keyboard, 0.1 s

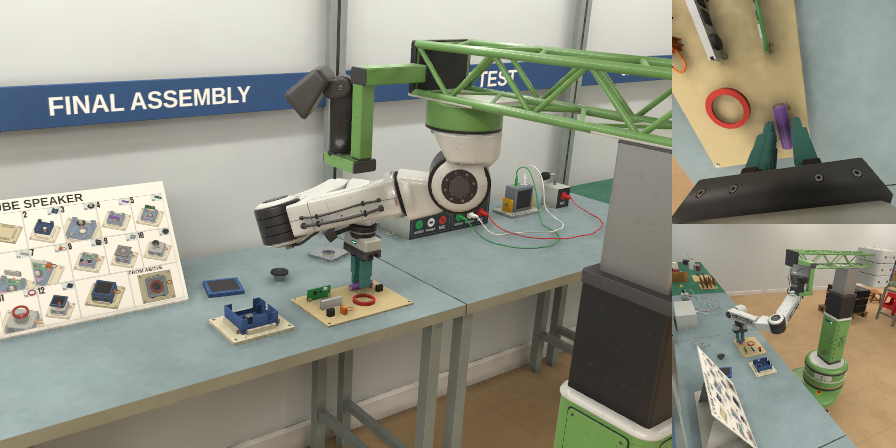R 81 702 1670, 0 100 1, -55 -1 83, 24. Base. Camera 732, 1 31 95, 100 -3 0

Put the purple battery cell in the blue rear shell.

> x12
